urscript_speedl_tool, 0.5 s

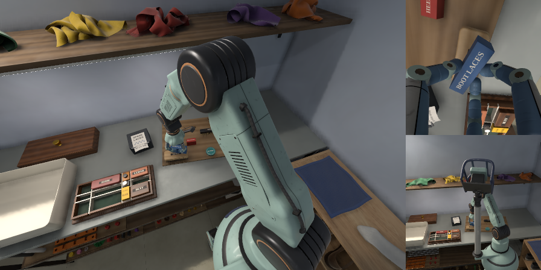R -131 650 407, 0 100 1, -11 1 -99, 23, tips 0 -25 146, 13 11 144, -12 11 143. Base. Head -19 53. Camera 765, 0 80 61, 100 0 0

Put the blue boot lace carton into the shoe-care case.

speedl(in_tool([-0.195, 0.195, 0.000, -0.01, 0.00, -0.50]), a=5)
rq_move(241)
set_thumb([0.000, 0.000, 0.000])
set_index([0.000, 0.000, 0.000])
set_middle([0.000, 0.000, 0.000])
set_base([0.000, 0.000, 0.000])
set_head([0.00, 0.00])
